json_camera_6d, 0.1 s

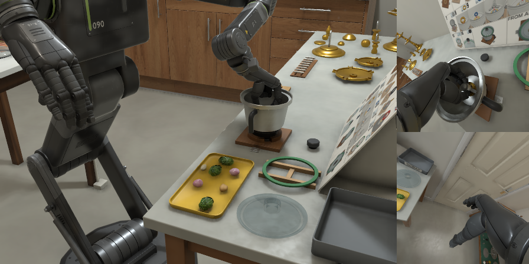R -212 -39 669, 3 89 46, 76 28 -59, 96, tips 15 -12 123, 21 106 124, 4 106 125, -13 107 122, -28 104 102. L 187 -61 1192, 3 89 45, -94 18 -29, 20, tips 15 -29 125, 24 -64 125, 6 -64 126, -10 -40 66, -22 -39 59. Base. Camera 584, -3 -89 -46
{"right": {"position": [-0.212, -0.039, 0.669], "rotation": [0.653, -0.361, 0.666, 0.757, 0.281, -0.590], "gripper": 0.096, "thumb": [0.015, -0.012, 0.123], "index": [0.021, 0.106, 0.124], "middle": [0.004, 0.106, 0.125], "ring": [-0.013, 0.107, 0.122], "little": [-0.028, 0.104, 0.102]}, "left": {"position": [0.187, -0.061, 1.192], "rotation": [0.341, 0.419, -0.842, -0.940, 0.176, -0.293], "gripper": 0.020, "thumb": [0.015, -0.029, 0.125], "index": [0.024, -0.064, 0.125], "middle": [0.006, -0.064, 0.126], "ring": [-0.010, -0.040, 0.066], "little": [-0.022, -0.039, 0.059]}, "base": [0.000, 0.000, 0.000]}

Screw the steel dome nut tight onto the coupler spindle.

{"right": {"position": [-0.212, -0.039, 0.670], "rotation": [0.653, -0.362, 0.666, 0.757, 0.281, -0.589], "gripper": 0.096, "thumb": [0.015, -0.012, 0.123], "index": [0.021, 0.106, 0.124], "middle": [0.004, 0.106, 0.125], "ring": [-0.013, 0.107, 0.122], "little": [-0.028, 0.104, 0.102]}, "left": {"position": [0.187, -0.061, 1.193], "rotation": [0.286, 0.430, -0.857, -0.958, 0.152, -0.243], "gripper": 0.004, "thumb": [0.016, -0.037, 0.122], "index": [0.023, -0.062, 0.125], "middle": [0.006, -0.061, 0.124], "ring": [-0.010, -0.040, 0.064], "little": [-0.021, -0.039, 0.058]}, "base": [0.000, 0.000, 0.000]}
